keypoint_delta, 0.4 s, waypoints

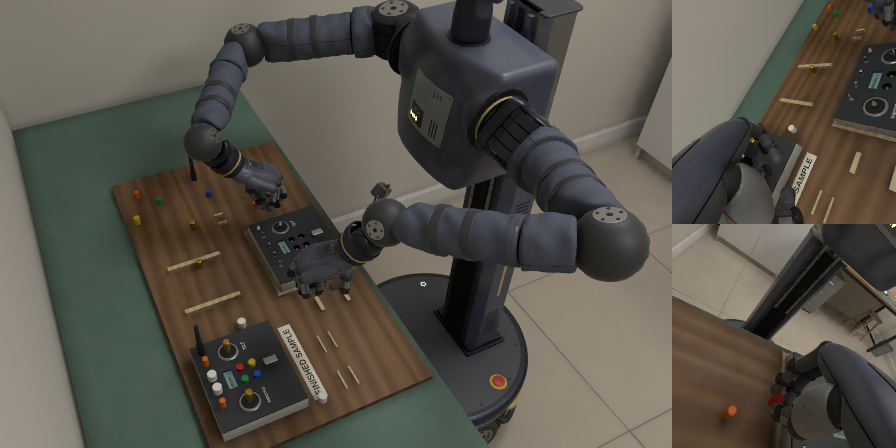R -141 961 1059, 5 100 1, 98 -5 19, 2, tips 15 39 124, 24 59 126, 6 52 124, -10 41 58, -21 40 53. L -20 880 747, 0 100 0, 98 0 -17, 15, tips 17 -25 106, 17 -68 108, 6 -44 74, -10 -40 66, -21 -39 60. Base. Camera 1018, 1 69 72, 100 -1 0

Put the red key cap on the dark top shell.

R535462441504500502496501500t502509497i498491497m500499500r500500499l500501498 L500500500496500501505500499t500500500i500501500m500500500r500500500l500500500 B500500500
